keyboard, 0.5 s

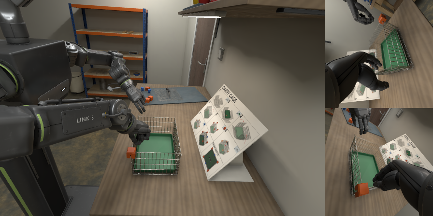R -66 397 448, -1 100 4, 67 -2 74, 0, tips 13 34 104, 20 42 105, 6 41 105, -8 34 51, -18 34 46. L -89 406 707, 39 90 22, -51 0 86, 45, tips 13 -10 105, 20 -68 106, 5 -68 106, -8 -34 55, -18 -32 50. Base. Camera 1409, 3 49 87, 100 -6 0

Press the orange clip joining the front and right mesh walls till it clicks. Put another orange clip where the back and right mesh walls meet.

R> a14 f1 s4 k1 q3 l1 L> d1 f20 w115 q14 x1
